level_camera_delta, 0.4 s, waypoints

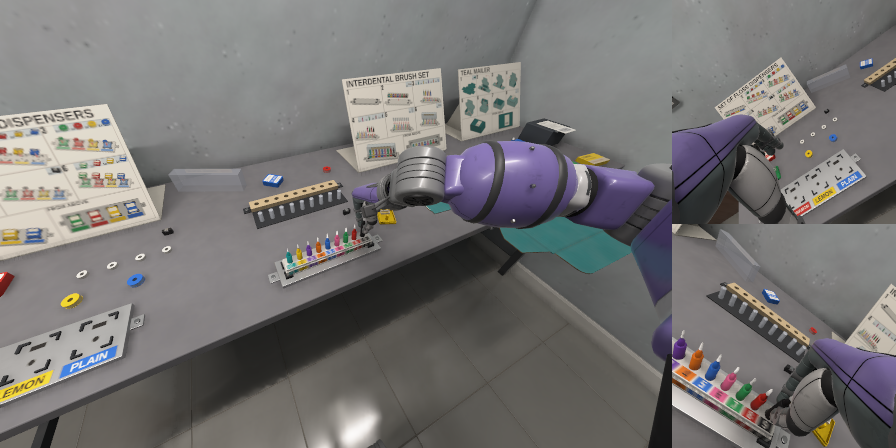R 64 372 374, 0 100 4, -42 -3 90, 1, tips 16 35 124, 16 56 126, 6 45 63, -11 43 56. L -439 119 6, 0 100 0, 43 0 -90, 96, tips 15 12 123, 21 -106 124, 4 -106 125, -13 -107 122. Base. Head -25 45. Camera 441, 0 70 71, 100 0 0

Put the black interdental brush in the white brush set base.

R500516500500500500499t502514496i502486495m500500500r500500500 B500500500 E500500
